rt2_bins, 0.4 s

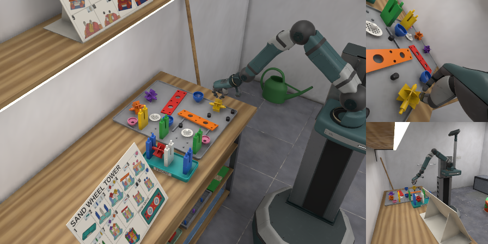R 40 -617 96, -19 -14 -97, 20 -97 10, 0, tips 16 36 122, 17 55 123, 6 44 72. Base. Camera 1517 78 1332, -64 -39 -66, -55 84 3

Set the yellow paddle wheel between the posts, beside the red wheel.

0 128 128 127 128 128 128 231 128 124 129 127 133 130 128 128 130 128 128 128
